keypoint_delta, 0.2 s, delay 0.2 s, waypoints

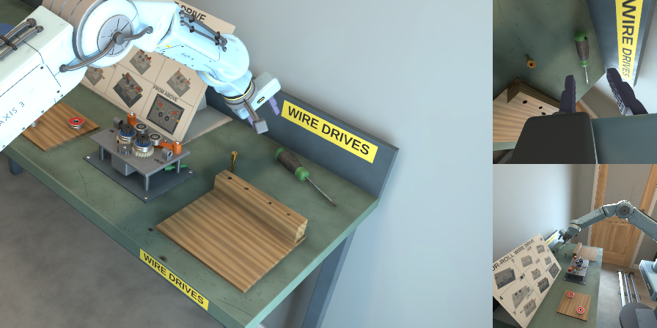R 106 583 953, 48 83 29, 68 -56 47, 44. Base. Camera 707, 8 59 81, 99 -14 0

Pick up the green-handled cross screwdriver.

R500500500499500501499500501 B500487501
